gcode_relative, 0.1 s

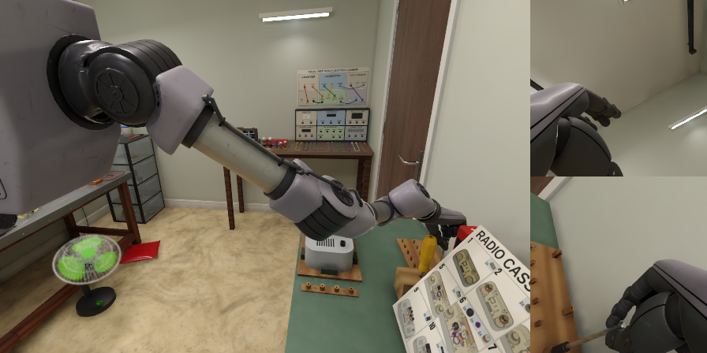R 393 -830 130, -10 -34 -93, 66 -73 19, 0, tips 14 39 124, 21 54 125, 5 44 71, -11 40 63, -27 38 57. L 311 270 381, 98 -14 -16, -17 -4 -98, 96, tips 15 12 123, 26 -105 124, 5 -106 125, -16 -106 122, -40 -102 103. Base. Camera -313 -463 590, 92 18 -35, 18 -98 -4

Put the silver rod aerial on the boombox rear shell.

T1 M100 (middle) 0.0 0.0 -1.2
T1 M100 (little) -0.1 0.0 -1.3
